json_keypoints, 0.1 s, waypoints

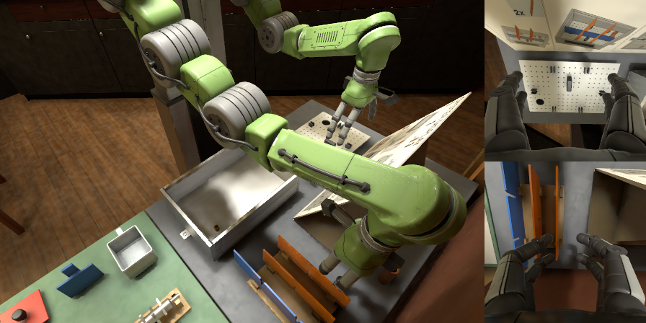R 617 -158 124, -18 -1 -98, -6 100 0, 35, tips 18 -26 146, 18 25 147, -18 25 147, -18 -25 147. L 403 189 133, 0 0 -100, 0 -100 0, 126, tips 18 74 147, 18 -74 147, -18 -74 147, -18 74 147. Base. Camera 676 -422 660, -54 42 -73, 66 75 -6
{"right": {"points": [638.8, -157.3, 242.1, 619.0, -185.8, 123.9, 615.6, -130.4, 124.1], "thumb": [18.4, -26.0, 146.4], "index": [18.4, 25.5, 146.8], "middle": [-18.4, 25.4, 146.8], "ring": [-18.4, -25.4, 146.7]}, "left": {"points": [403.0, 189.2, 253.3, 403.3, 116.2, 133.2, 403.3, 262.3, 133.3], "thumb": [18.4, 74.0, 146.6], "index": [18.4, -74.1, 146.5], "middle": [-18.4, -74.1, 146.5], "ring": [-18.4, 74.1, 146.5]}, "base": [0.0, 0.0, 0.000]}

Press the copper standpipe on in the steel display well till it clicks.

{"right": {"points": [642.9, -151.4, 239.9, 627.3, -182.3, 121.7, 617.1, -127.7, 121.8], "thumb": [18.4, -26.2, 146.5], "index": [18.4, 25.6, 146.1], "middle": [-18.4, 25.6, 146.1], "ring": [-18.4, -25.6, 146.1]}, "left": {"points": [403.7, 189.3, 253.0, 403.6, 116.3, 133.0, 403.6, 262.4, 133.0]}, "base": [0.5, 0.1, 0.000]}
